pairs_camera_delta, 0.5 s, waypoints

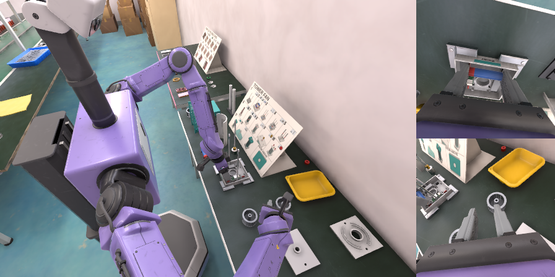R 247 248 733, 33 -5 94, 92 22 -31, 34. L 79 157 947, 31 63 71, -30 -65 70, 64. Base. Camera 812, -7 -72 -69

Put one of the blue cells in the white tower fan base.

R: position x=+0 y=+0 z=+0 rotation rx=+0.1 ry=-0.1 rz=-0.2 | L: position x=+2 y=+9 z=+10 rotation rx=+0.1 ry=-0.5 rz=+0.0 grip=-10 | base forward=+0 left=+0 turn_left=+0.0
